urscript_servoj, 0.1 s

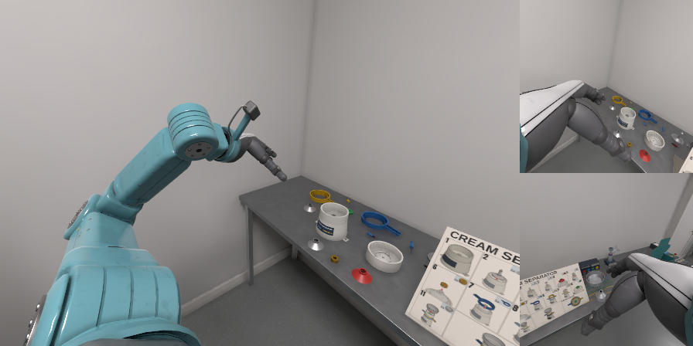R joints 101 54 -57 128 65 -105 121, 468 -212 500, 44 44 -79, 71 -71 0, 96, tips 15 -12 123, 21 106 124, 4 106 125. L joints -27 71 77 142 63 -91 106, 375 443 486, 72 -28 -64, -41 -91 -6, 96, tips 15 12 123, 21 -106 124, 4 -106 125. Torso joints 372. Base. Head 57 23. Camera 97 78 664, 49 77 -40, 84 -54 0
servoj([1.7614, 0.9403, -0.9996, 2.2412, 1.1353, -1.8248, 2.1047]) # right
rq_move(0) # right
set_thumb([0.015, -0.012, 0.123]) # right
set_index([0.021, 0.106, 0.124]) # right
set_middle([0.004, 0.106, 0.125]) # right
servoj([-0.4699, 1.2409, 1.3363, 2.4734, 1.0957, -1.5891, 1.8534]) # left
rq_move(0) # left
set_thumb([0.015, 0.012, 0.123]) # left
set_index([0.021, -0.106, 0.124]) # left
set_middle([0.004, -0.106, 0.125]) # left
set_torso([0.372])
set_base([0.000, 0.000, 0.0000])
set_head([1.0017, 0.4099])

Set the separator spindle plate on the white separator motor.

servoj([1.7593, 0.9401, -1.0004, 2.2405, 1.1331, -1.8230, 2.1031]) # right
servoj([-0.4719, 1.2454, 1.3322, 2.4713, 1.0926, -1.5865, 1.8568]) # left
set_base([0.002, -0.001, 0.0011])
